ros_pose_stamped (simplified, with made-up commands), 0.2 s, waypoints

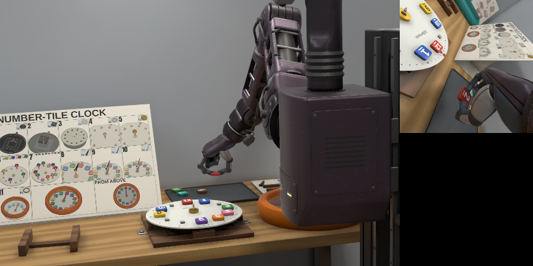R 164 -604 862, -4 -26 -96, 98 -17 0, 12, tips 14 23 91, 15 56 92, 6 38 53, -8 35 47, -18 35 43. Base. Camera 391 1105 1276, -11 -98 -17, -99 12 -4
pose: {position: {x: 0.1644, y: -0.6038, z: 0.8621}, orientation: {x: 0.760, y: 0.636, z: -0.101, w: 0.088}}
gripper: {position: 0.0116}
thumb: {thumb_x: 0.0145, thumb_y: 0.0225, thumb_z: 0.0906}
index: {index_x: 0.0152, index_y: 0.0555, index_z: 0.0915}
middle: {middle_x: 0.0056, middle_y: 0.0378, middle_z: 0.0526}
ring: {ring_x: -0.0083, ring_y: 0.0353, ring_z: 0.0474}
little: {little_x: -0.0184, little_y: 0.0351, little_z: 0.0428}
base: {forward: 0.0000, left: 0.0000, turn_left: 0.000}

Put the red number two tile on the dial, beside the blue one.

pose: {position: {x: 0.1706, y: -0.5473, z: 0.8602}, orientation: {x: 0.722, y: 0.679, z: -0.095, w: 0.089}}
gripper: {position: 0.0000}
thumb: {thumb_x: 0.0155, thumb_y: 0.0355, thumb_z: 0.0854}
index: {index_x: 0.0170, index_y: 0.0432, index_z: 0.0855}
middle: {middle_x: 0.0056, middle_y: 0.0373, middle_z: 0.0530}
ring: {ring_x: -0.0083, ring_y: 0.0362, ring_z: 0.0466}
little: {little_x: -0.0179, little_y: 0.0344, little_z: 0.0433}
base: {forward: 0.0000, left: -0.0001, turn_left: 0.000}
